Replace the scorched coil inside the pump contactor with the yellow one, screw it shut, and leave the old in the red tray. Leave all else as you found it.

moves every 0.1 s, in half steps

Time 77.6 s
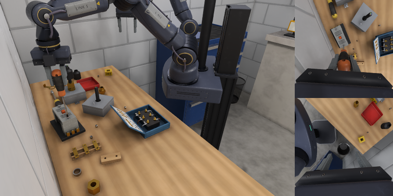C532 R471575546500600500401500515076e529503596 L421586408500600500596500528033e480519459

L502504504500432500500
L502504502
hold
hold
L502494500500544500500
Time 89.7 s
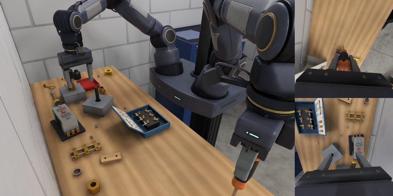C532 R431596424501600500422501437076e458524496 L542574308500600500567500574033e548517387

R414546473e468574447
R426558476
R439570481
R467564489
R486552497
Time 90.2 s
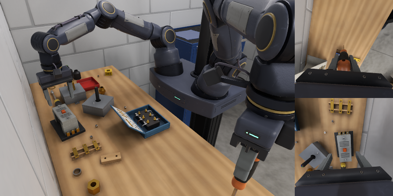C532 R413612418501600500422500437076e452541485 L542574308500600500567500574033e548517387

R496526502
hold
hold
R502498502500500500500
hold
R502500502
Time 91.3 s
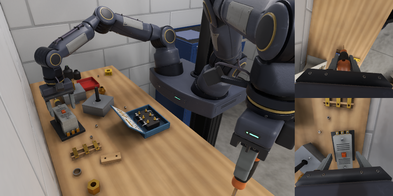C532 R412625419500600500422500437076e450546485 L542574308500600500567500574033e548517387

R500522502
R502510502
hold
hold
R500498502500500500471
hold
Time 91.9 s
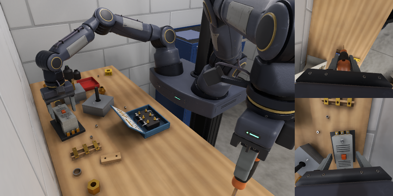C532 R412627418500600500422500437076e450547484 L542574308500600500567500574033e548517387

hold
hold
hold
hold
hold
R502496504
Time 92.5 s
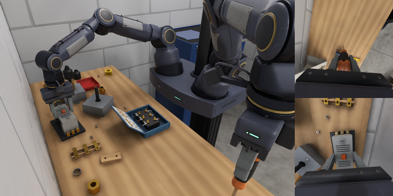C532 R412627418500600500422500437056e450548484 L542574308500600500567500574033e548517387

R502494504
R500492502
hold
R502494502
hold
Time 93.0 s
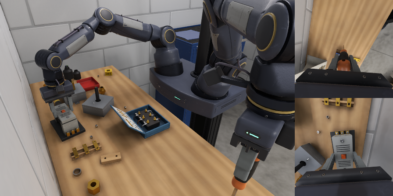C532 R412626418500600500422500437056e450547484 L542574308500600500567500574033e548517387

R502494504
R502494502
R500494502
R500494502
hold
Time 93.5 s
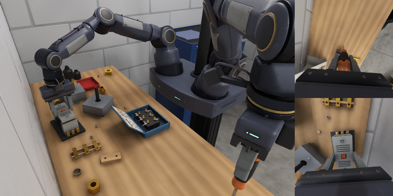C532 R412625418500600500422500437056e450547484 L542574308500600500567500574033e548517387

R502496502
hold
hold
R502488504
R502476504
R502458502e502492502
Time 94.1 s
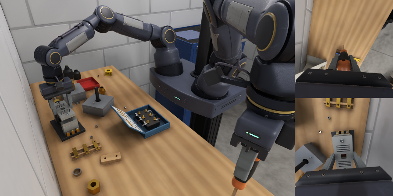C532 R412622419500600500422500437056e451545485 L542574308500600500567500574033e548517387

R504442504
R511438515
R524446524
R539466541
R554486554
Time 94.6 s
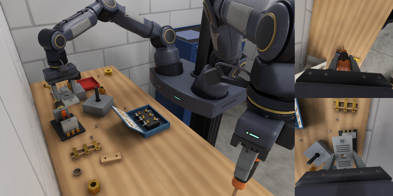C532 R419609425500600500422500437056e453535492 L542574308500600500567500574033e548517387

R567496567e509446571
R575498574e514448573
R578498578e523448570
R578498578e529448564
R578498576e532452559
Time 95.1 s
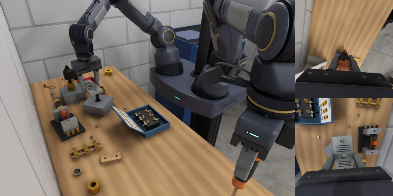C532 R439609444500600500422500437056e458519511 L542574308500600500567500574033e548517387

R578498576e538456557
R578498576e542460555
R578500576e546462554
R576508576e545466548
R577520574
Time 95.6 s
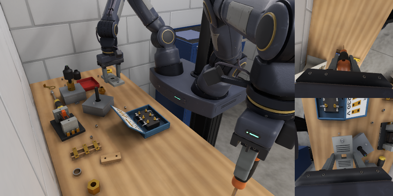C532 R460610464500600500422500437056e471508527 L542574308500600500567500574033e548517387

R569538567
R560558561500502500500
R545580546
R528588528
R517576515e449536456
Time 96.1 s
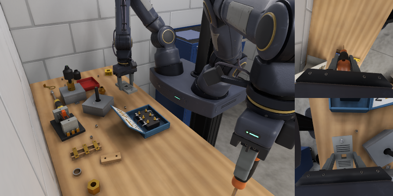C532 R472630476500600500422500438056e470508525 L542574308500600500567500574033e548517387

R507554509
R504528504
hold
hold
R500498502
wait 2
